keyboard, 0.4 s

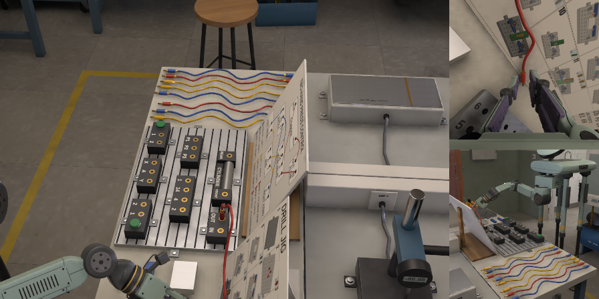R -86 1144 697, 79 59 -17, 42 -72 -56, 20. Base. Camera 1199, -1 68 73, 100 2 0

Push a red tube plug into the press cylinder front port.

> d27 f17 s2
